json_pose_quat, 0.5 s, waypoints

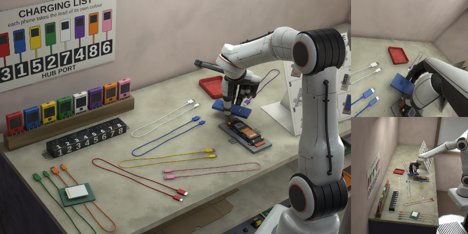R 490 -403 54, -1 -2 -100, 14 -99 2, 45, tips 22 36 177, 33 103 178, 9 103 178, -15 61 79, -31 59 72. Camera -144 1156 1139, 39 -72 -57, -85 -52 8
{"arm": {"position": [0.490, -0.403, 0.054], "rotation": [0.010, 0.998, 0.068, -0.007], "gripper": 0.045, "thumb": [0.022, 0.036, 0.177], "index": [0.033, 0.103, 0.178], "middle": [0.009, 0.103, 0.178], "ring": [-0.015, 0.061, 0.079], "little": [-0.031, 0.059, 0.072]}}

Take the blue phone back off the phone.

{"arm": {"position": [0.537, -0.436, 0.031], "rotation": [0.016, 0.979, 0.203, 0.006], "gripper": 0.031, "thumb": [0.025, 0.074, 0.164], "index": [0.032, 0.085, 0.174], "middle": [0.008, 0.084, 0.172]}}
